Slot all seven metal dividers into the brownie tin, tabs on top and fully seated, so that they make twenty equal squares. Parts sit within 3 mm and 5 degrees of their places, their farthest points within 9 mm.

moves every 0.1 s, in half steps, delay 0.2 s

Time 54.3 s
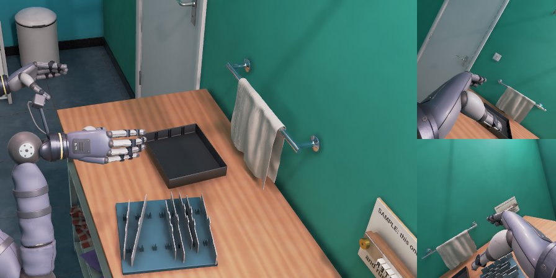C536 R467702522555534577583471453096t515488623i521606624m504606625r487607622l472604602e426765459 L406735625596518478473536411096t515512623i521394624m504394625r487393622l472396602e303799605

hold
Lm500502500
Li498500500m500519499r500511501l500502501
Li496500500m500544485r500542494l502524507
Li495500500m502554462r502563467l506554496
Lm502540457r503549448l507560468
Li498500500m502516470r502522458l505537455
Ll501510466
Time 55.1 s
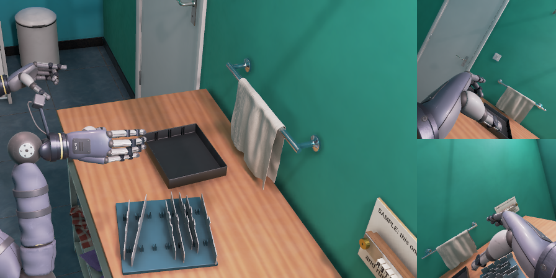C536 R467702522555534577583471453096t515488623i521606624m504606625r487607622l472604602e426765459 L406735625596518478473536411076t515512623i517395624m505448598r489451601l476439605e303799605

Lm500501494r500500496l500500486
Lt500499500i500501500m500500496r500499495l500499494
L507500502t500491501i500509501m500500497
L518500504t500486501i500512501
L518500504t500485501i500515501
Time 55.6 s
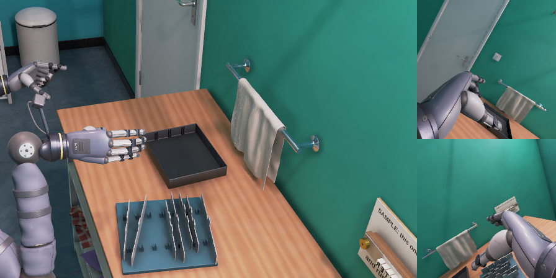C536 R467702522555533577583471453096t515488623i521606624m504606625r487607622l472604602e426765459 L406735625596518478473536411070t515511623i515396624m506456575r490460568l478461561e303799605

Lt500487500i500514500
Lt500487500i500513500
Lt500487500i500512500
L500498500t500488500i500512500
R500496500 L502496499t500490500i500512500
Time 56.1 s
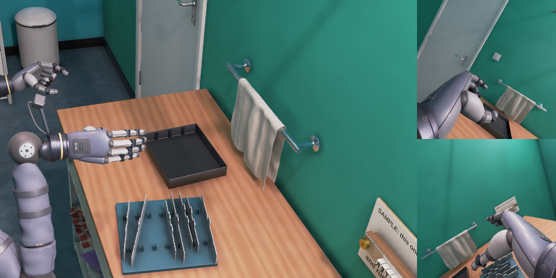C536 R467702522555533577583471453096t515488623i521606624m504606625r487607622l472604602e426765458 L409735625596518478473536411036t515489624i515419625m506456575r490460566l478461560e305799605

R500488500e500488500 L500488500t500491500i500512500e500488500
R500474500e497474499 L500474500t500491500i500511500e498472501
R498458501e500460500 L498458501t500490500i500505500e499460503
R497448499e507450502 L498448501t500498499i500503499e506456504
R500448500e507450502 L500448500t501490497i502513496m500500498r500500498l501500498e508456504
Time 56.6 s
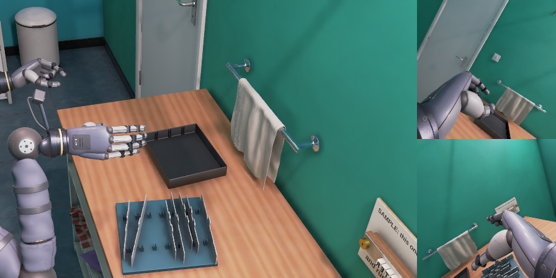C536 R468698522555533577583471453096t515488623i521606624m504606625r487607622l472604602e427762459 L409731625596518478473536411011t515473625i516437626m506456575r490460566l478461560e306796605

R500454500e504454501 L500454500t500497500i500501500m500500499r500500499l501500500e505456502
R500458500e501458502 L500458500t500492498i500505498m500500499r500500499l500500499e500458500
R500458500e498460501 L500460500t501483494i502514494m500500497r500500497l500499498e497458499
R500458500e497458499 L500458500t499502501i499496502m500500501r500500501l500500501e497458499
R500458500e499458498 L500458500t500499500i500499501m500500501r500500501l501500500e497458499
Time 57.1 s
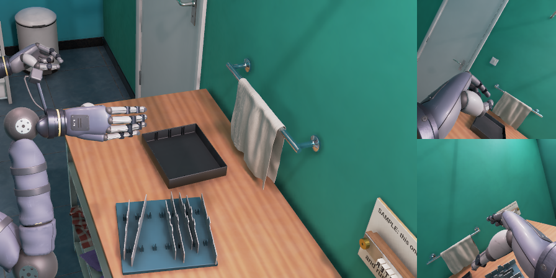C536 R467686522555534577583471453096t515488623i521606624m504606625r487607622l472604602e428750459 L409718625596518478473536411000t516463623i517445623m506456573r490460565l479461559e307784606

R500458500e500458500 L500458500t500507503i499492503m500500502r500500502l500500502e500458500
R500458500e500458500 L500458500m500500501l500500501e500458500
R500464500e495464498 L500464500e494460496
R500476500e490476495 L500476500e487466492
hold
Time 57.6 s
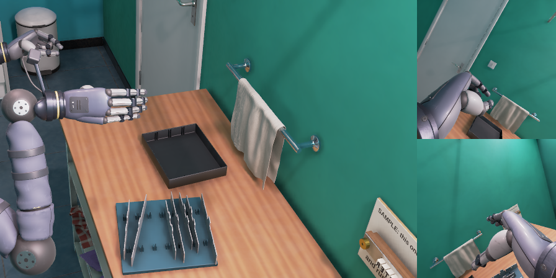C536 R468674522555534577583471453096t515488623i521606624m504606625r487607622l472604602e428738459 L409707625596518478473536411002t515466624i516441626m506456574r490460566l479461560e307773606

hold
hold
L500498500
hold
B501500498
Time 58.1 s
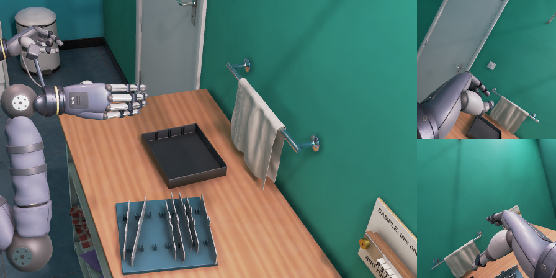C536 R468673522555534577583471453096t515488623i521606624m504606625r487607622l472604602e426735458 L409705625596518478473536411004t515467625i516440626m506456574r490460566l479461560e305768605

B506500490
R500500500 B515500476
B524499460
R508504499 L509504501 B532498446
L508502499 B539498437
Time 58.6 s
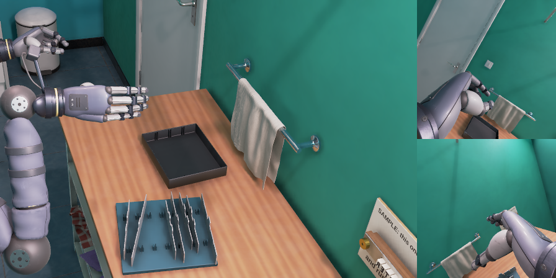C536 R470672517558533574581470449096t515488623i521606624m504606625r487607622l472604602e427735457 L415704623595517474469536412004t515467625i516440626m506456574r490460566l479461560e310768607

L505500496 B543497432
B545497427
R499500498 B545497427
B543497432
B539498437
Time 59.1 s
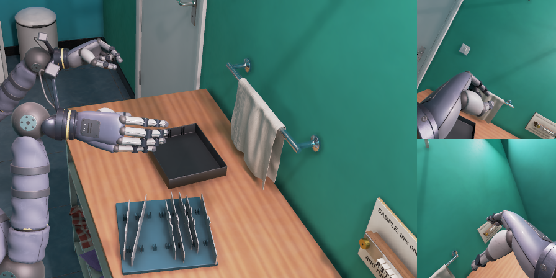C536 R484672489575534557566471431096t515488623i521606624m504606625r487607622l472604602e426735442 L458705605586518451448536422004t515467625i516440626m506456574r490460566l479461560e348768615

B533498447
R496498501 B525499460
L494498502 B515499475
R495496504 B506499490
R495496504 L491496505
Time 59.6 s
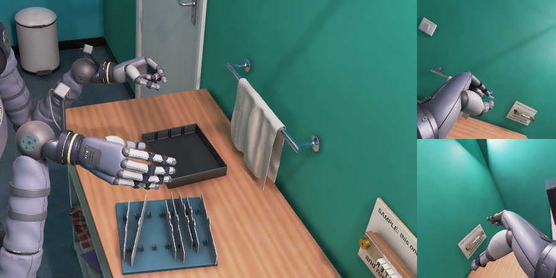C536 R490673465584534542552471419096t515488623i521606624m504606625r487607622l472604602e423735429 L487705584574518436434536434004t515467625i516440626m506456574r490460566l479461560e384768615

hold
hold
hold
hold
hold
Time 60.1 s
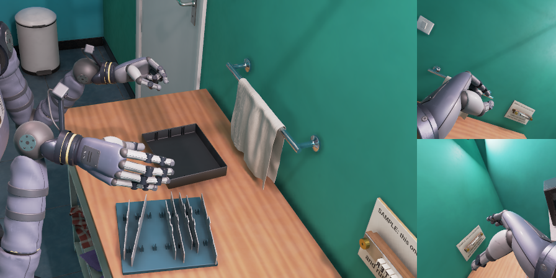C536 R489672465585533541551471419096t515488623i521606624m504606625r487607622l472604602e423735429 L487705584574518435434536434004t515467625i516440626m506456574r490460566l479461560e387768615

hold
hold
hold
B500500500
L505504496501500502500
L515514489502502506500
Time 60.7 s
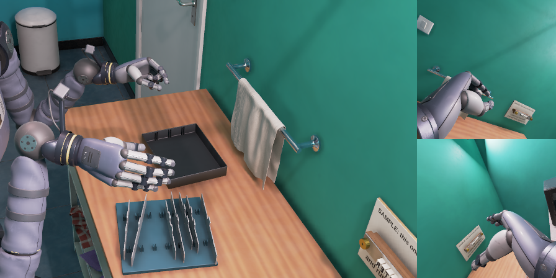C536 R489673464585534541551471419096t515488623i521606624m504606625r487607622l472604602e423735429 L487705583574518435434536435004t515467625i516440626m506456574r490460566l479461560e387768615

L532526476501506510500
L548540462503510516500
L560556448507512521500
L569568434513514525500e557484493
L571576423516514528500e567480492
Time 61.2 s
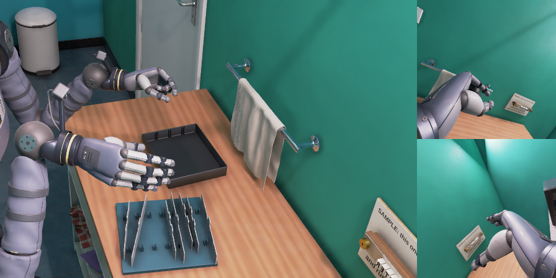C536 R489672464585534541551471419096t515488623i521606624m504606625r487607622l472604602e423735429 L495712577568526432427531439004t515467625i516440626m506456574r490460566l479461560e392768614

L572584419521516531500e573474490
L568592415526516533500e576468489
L561596418531516534500e576462489
L553596427532514533500e574458488
L546592442536512532500e571456486
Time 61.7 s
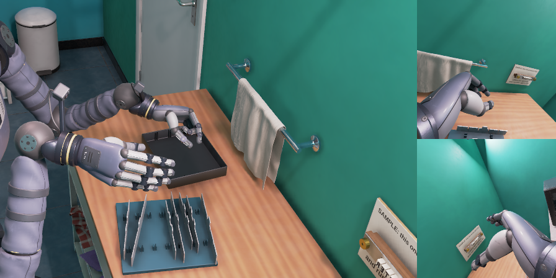C536 R489672464585534541551471419096t515488623i521606624m504606625r487607622l472604602e423735429 L513735556548555431413519455004t515467625i516440626m506456574r490460566l479461560e409762612

L540586461539508529500e566454488
L535578478538506525500e557456489
L529566492534504520500e549458490
L524552502531502517500e542462492
L520538510525500512500e533466493
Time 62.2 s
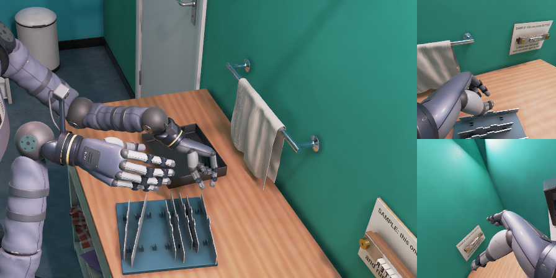C536 R489673464585534541551471419096t515488623i521606624m504606625r487607622l472604602e423735429 L523760545524584451406507467004t515467625i516440626m506456574r490460566l479461560e427750608

L515526512520500510500e523476494
L507514508513500506500e513484495
L503506503
hold
hold
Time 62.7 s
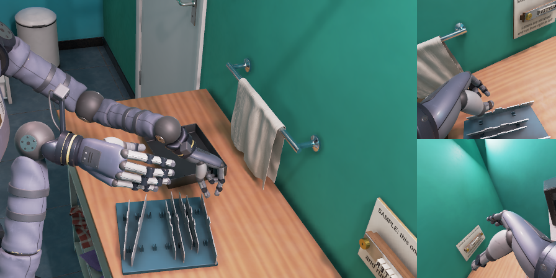C536 R490672464585534541551471419096t515488623i521606624m504606625r487607622l472604602e423735429 L527768548515593467405504468004t515467625i516440626m506456574r490460566l479461560e435743606

hold
L499520496
L499542492
L500560487
L502562487
L500560487
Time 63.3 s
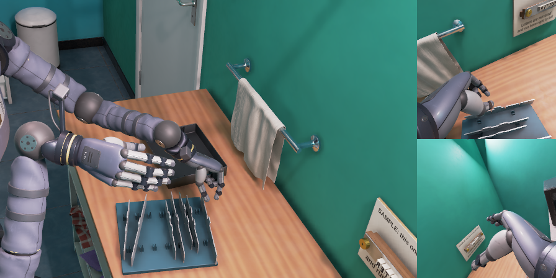C536 R489672464585534541551471419096t515488623i521606624m504606625r487607622l472604602e423735429 L527772547515593467405504468004t515467625i516440626m506456574r490460566l479461560e434744605

L499552492
L498544494
L499538498
L500532500
L501528502
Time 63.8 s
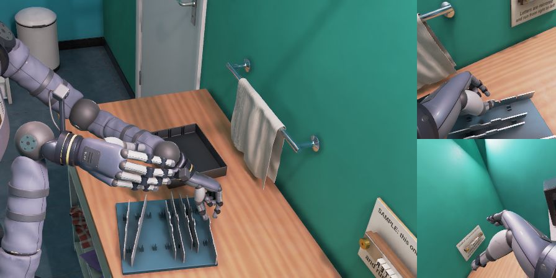C536 R489672464585534541551471419096t515488623i521606624m504606625r487607622l472604602e423735429 L527787544515593467405504468004t515467625i516440626m506456574r490460566l479461560e431747601

L500516500e501500502
hold
hold
hold
hold
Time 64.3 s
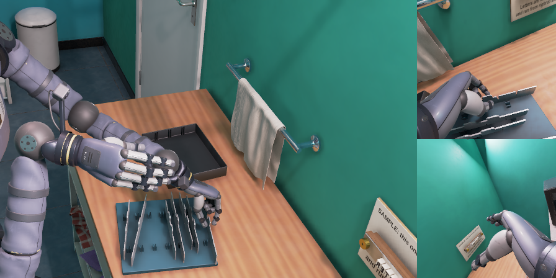C536 R489673464585534541551471419096t515488623i521606624m504606625r487607622l472604602e423735429 L527793544515593467405505468004t515467625i516440626m506456574r490460566l479461560e431748600

Lt499494500i500505500
hold
Lt500494500i501506500
Lt500494499i501506499
Lt501495498i501506498l500500499
Lt501491497i501509497m500500497r500500497l500500498
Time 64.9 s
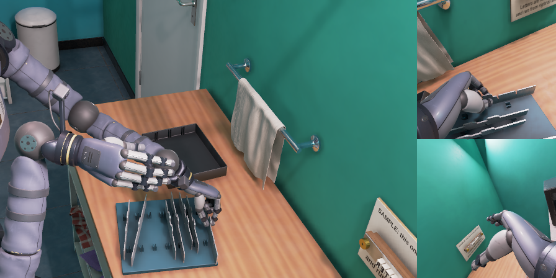C536 R489672464585534541551471419096t515488623i521606624m504606625r487607622l472604602e423735429 L527793544515593467405505468000t515461625i516445626m506456574r490460566l479461560e431748600

Lt501489496i501510496l501500497
Lm500500497r500500497
Lm500500497r500500497l501499497
L498498501m500500497r500500497
L500486500m500500497r500500497l500500498
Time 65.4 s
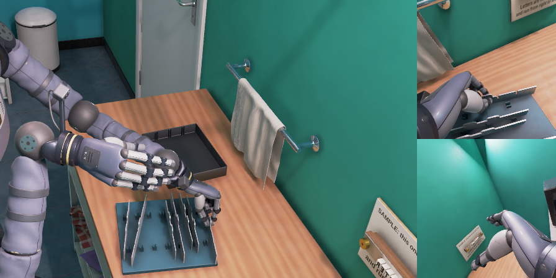C536 R489672464585534541551471419096t515488623i521606624m504606625r487607622l472604602e423735429 L527793544515593467405505468000t515459624i516447625m506456571r490460563l479461557e431748600

L500472500m500500497r500500497l500500498
L500452500
L499436503m500500497r500499498l500499498
L499422515
L496422533500498500500m500500497r500499498l500499498
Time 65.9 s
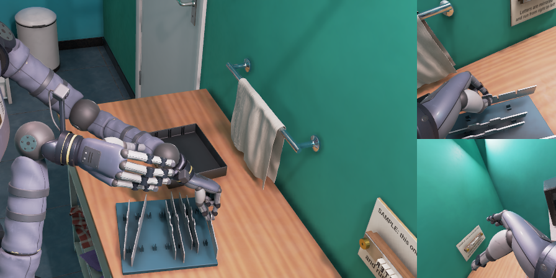C536 R490672464585533541551471419096t515488623i521606624m504606625r487607622l472604602e423735429 L527785544516593467405505468000t515459624i516447625m506456566r490460559l479460553e431747601

L493446566500494500500e499492553
L491476592501492502500e485498568
L488496608501492502500m500499499r499498499l500499500e474504572
L489500609500492500500e469504570
L489502609502492499500e468502568
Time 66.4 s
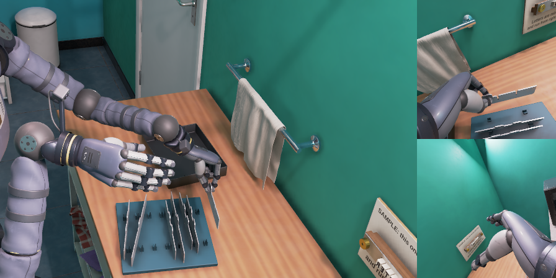C536 R489672464585533541551471419096t515488623i521606624m504606625r487607622l472604602e423735429 L525772560517593469407505464000t515459624i516447625m506456563r490459556l478459551e431745612

L489502609503492501500e468498566
L489502609501490502500e466496562
L489502609500490500500e466492560
L489502609502492499500
L489504609503492501500
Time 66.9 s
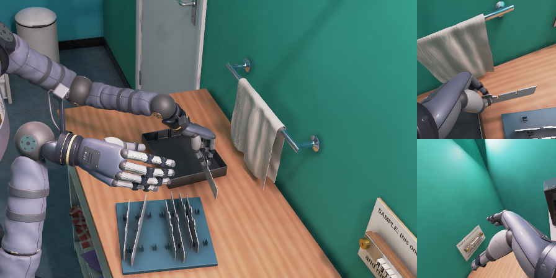C536 R489672464585533541551471419096t515488623i521606624m504606625r487607622l472604602e423735429 L522772589519594471410505457000t515459624i516447625m506455563r490457556l478458551e423745630

L491502609501490502500
L489502609501490502500
L489502609502492499500
L489506605502492499500e471480544
L491518585500492500500
